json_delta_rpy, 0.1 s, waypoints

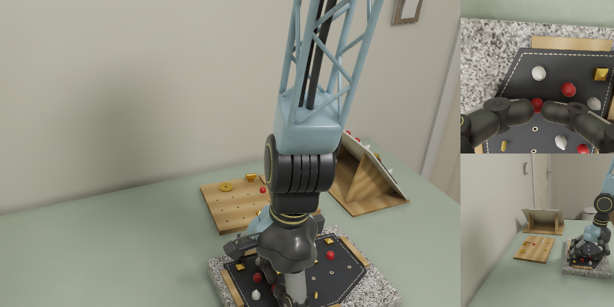R 600 -95 48, 12 -3 -99, 97 -23 13, 7, tips 0 -16 158, 30 95 176, 0 14 161, -30 95 176. Camera 204 274 640, 71 -49 -52, -57 -82 0

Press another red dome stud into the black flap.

{"arm": {"position": {"x": -0.7, "y": 0.5, "z": -11.1}, "rotation": {"roll": -0.4, "pitch": -1.5, "yaw": 0.0}, "grip": 0.00, "thumb": {"thumb_x": 0.0, "thumb_y": 11.8, "thumb_z": -7.4}, "index": {"index_x": 0.0, "index_y": 0.7, "index_z": -0.2}, "middle": {"middle_x": 0.0, "middle_y": -20.4, "middle_z": -12.3}, "ring": {"ring_x": 0.0, "ring_y": 0.0, "ring_z": 1.1}}}
